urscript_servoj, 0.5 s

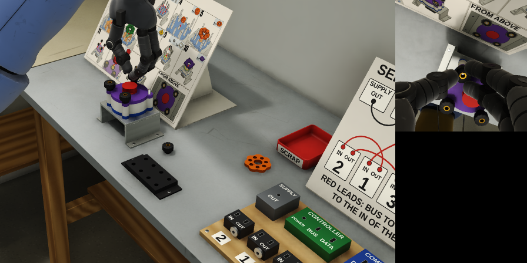R joints 137 12 -130 115 -46 30 -96, 653 7 134, 0 0 -100, 24 -97 0, 6, tips 0 -15 176, 15 14 178, -15 14 178. Torso joints 546. Camera -159 -977 832, 60 57 -56, 71 -70 5
servoj([2.3825, 0.2148, -2.2761, 2.0122, -0.8084, 0.5247, -1.6699])
rq_move(245)
set_thumb([0.000, -0.015, 0.176])
set_index([0.015, 0.014, 0.178])
set_middle([-0.015, 0.014, 0.178])
set_torso([0.546])

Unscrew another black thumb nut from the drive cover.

servoj([2.4473, 0.1638, -2.3708, 2.0299, -0.6758, 0.5365, -2.6009])
rq_move(255)
set_thumb([0.000, -0.013, 0.175])
set_index([0.015, 0.010, 0.177])
set_middle([-0.015, 0.010, 0.177])
